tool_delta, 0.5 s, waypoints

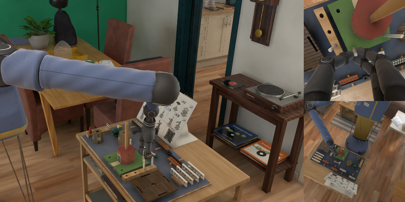R 5 1030 1484, -8 99 9, -17 -11 98, 1, tips 0 -13 176, 15 15 179, -15 7 176. Base. Camera 1126, 2 44 90, 100 -4 0

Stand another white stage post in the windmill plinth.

R500500500500500500526t500487500i500510500m500518502 B500500500
